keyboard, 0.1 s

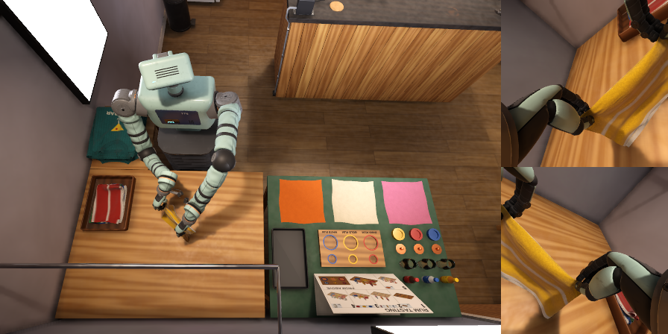R -379 1364 321, 5 100 -6, -73 0 -68, 0, tips 14 37 102, 18 49 104, 4 49 104. L -264 1363 201, 5 100 -6, 73 0 69, 1, tips 14 -35 102, 18 -48 104, 4 -49 104. Base. Camera 1495, 4 93 37, 100 -4 0

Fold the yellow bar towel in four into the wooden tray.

R> d7 r4 L> d7 r4 w1 q1 x1
